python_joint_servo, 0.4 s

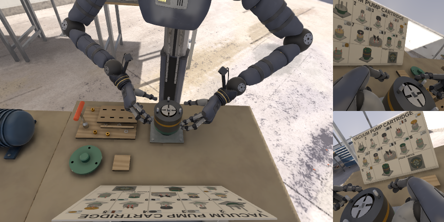R joints 17 42 -61 113 18 -18 89, 408 10 962, -7 86 -50, 100 9 0, 96, tips 15 -12 123, 24 106 124, 7 106 125, -10 40 66, -22 39 59. L joints -3 62 -42 117 2 -4 111, 397 141 962, 7 -86 -50, -100 -8 0, 96, tips 15 12 123, 23 -104 125, 6 -107 125, -10 -40 66, -21 -39 60. Torso joints 837. Base. Camera 864 145 1490, -65 -11 -75, -23 97 6
right.servo_j([0.299, 0.734, -1.061, 1.974, 0.312, -0.323, 1.558])
right.gripper.move(0.096)
right.move_thumb(0.015, -0.012, 0.123)
right.move_index(0.024, 0.106, 0.124)
right.move_middle(0.007, 0.106, 0.125)
right.move_ring(-0.010, 0.040, 0.066)
right.move_little(-0.022, 0.039, 0.059)
left.servo_j([-0.058, 1.076, -0.739, 2.050, 0.032, -0.077, 1.932])
left.gripper.move(0.096)
left.move_thumb(0.015, 0.012, 0.123)
left.move_index(0.023, -0.104, 0.125)
left.move_middle(0.006, -0.107, 0.125)
left.move_ring(-0.010, -0.040, 0.066)
left.move_little(-0.021, -0.039, 0.060)
torso.move(0.837)
base.move(0.000, 0.000, 0.000)

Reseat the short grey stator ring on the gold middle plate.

right.servo_j([0.290, 0.655, -1.058, 1.965, 0.264, -0.381, 1.565])
right.move_thumb(0.014, -0.012, 0.123)
right.move_little(-0.021, 0.039, 0.059)
left.servo_j([-0.004, 1.016, -0.794, 2.062, 0.025, -0.151, 1.912])
left.move_index(0.023, -0.106, 0.124)
left.move_little(-0.021, -0.039, 0.059)
torso.move(0.836)
